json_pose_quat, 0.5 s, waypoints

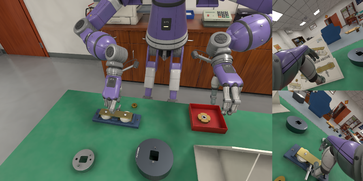R 520 -159 81, 4 -4 -100, 100 3 3, 27, tips 16 17 107, 16 76 108, 6 43 74, -10 40 66. L 530 217 172, 42 2 -91, -88 -22 -41, 66, tips 15 -6 124, 24 -87 126, 6 -87 125, -10 -40 66. Base. Camera 912 40 534, -74 -20 -65, -22 97 -5
{"right": {"position": [0.520, -0.159, 0.081], "rotation": [0.029, 0.697, 0.717, -0.003], "gripper": 0.027, "thumb": [0.016, 0.017, 0.107], "index": [0.016, 0.076, 0.108], "middle": [0.006, 0.043, 0.074], "ring": [-0.010, 0.040, 0.066]}, "left": {"position": [0.530, 0.217, 0.172], "rotation": [0.143, -0.765, 0.608, -0.160], "gripper": 0.066, "thumb": [0.015, -0.006, 0.124], "index": [0.024, -0.087, 0.126], "middle": [0.006, -0.087, 0.125], "ring": [-0.010, -0.040, 0.066]}, "base": [0.000, 0.000, 0.000]}

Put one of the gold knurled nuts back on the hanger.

{"right": {"position": [0.492, -0.141, 0.102], "rotation": [0.025, 0.697, 0.717, -0.007], "gripper": 0.028, "middle": [0.006, 0.044, 0.073]}, "left": {"position": [0.530, 0.218, 0.172], "rotation": [0.141, -0.766, 0.606, -0.163], "middle": [0.006, -0.086, 0.125], "ring": [-0.010, -0.040, 0.065]}, "base": [-0.001, 0.000, 0.000]}
